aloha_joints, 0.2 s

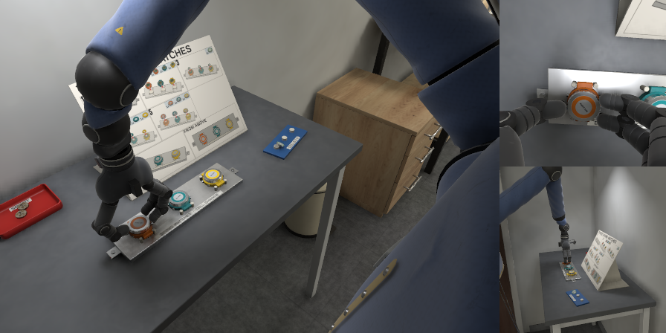R joints 128 5 -129 115 -44 21 -75, 628 79 916, 0 0 -100, 0 -100 0, 42, tips 0 -34 159, 15 31 160, -15 31 160. Torso joints 608. Base. Camera 109 281 1511, 51 -56 -65, -74 -68 0
[2.233, 0.088, -2.248, 2.006, -0.770, 0.369, -1.301, 0.28, 0.000, -0.034, 0.159, 0.015, 0.031, 0.160, -0.015, 0.031, 0.160, 0.608, 0.000, 0.000, 0.000]

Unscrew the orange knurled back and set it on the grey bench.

[2.222, 0.098, -2.234, 2.007, -0.787, 0.360, -1.197, 0.28, 0.000, -0.034, 0.159, 0.015, 0.031, 0.160, -0.015, 0.031, 0.160, 0.608, 0.000, 0.000, 0.000]
